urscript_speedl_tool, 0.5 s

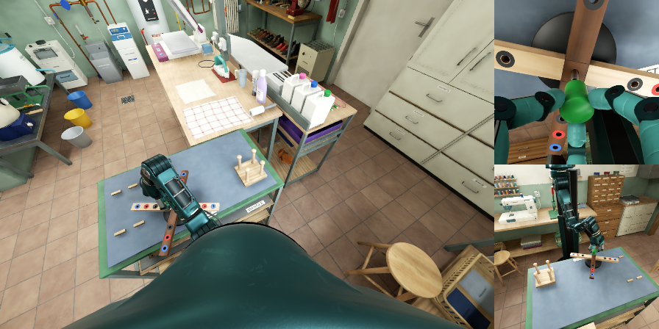R -321 641 268, 6 99 -11, 96 -9 -28, 27, tips 0 -21 152, 18 11 152, -19 11 152. Base. Camera 793, 0 82 57, 100 0 0

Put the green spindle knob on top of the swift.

speedl(in_tool([0.006, -0.006, 0.032, 0.01, 0.01, 0.00]), a=5)
rq_move(235)
set_thumb([0.000, 0.000, 0.000])
set_index([0.000, 0.000, 0.000])
set_middle([0.000, 0.000, 0.000])
set_base([0.000, 0.000, 0.000])
